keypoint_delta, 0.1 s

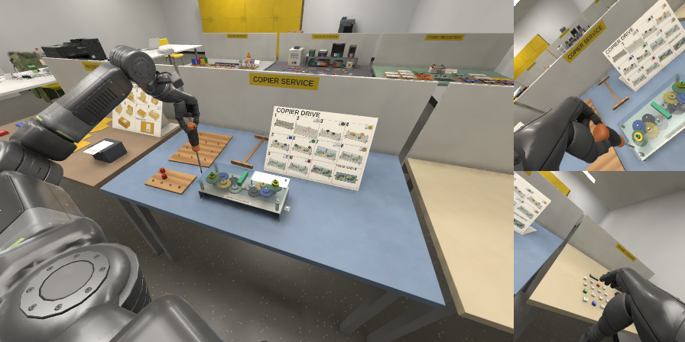R 566 367 -19, 24 91 35, 51 -42 75, 96, tips 15 -12 123, 21 106 124, 4 106 125, -13 107 122, -28 104 102. L -219 278 566, 0 100 0, -45 0 -89, 12, tips 15 -26 124, 16 -61 126, 7 -45 62, -11 -43 56, -22 -42 51. Base. Head 37 38. Camera 590, -2 64 77, 100 2 0

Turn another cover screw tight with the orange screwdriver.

R500500500t500500500r500500500 L502498507508501510491501491t502490498i501510497m500500500r500500500l500500500 B500500500
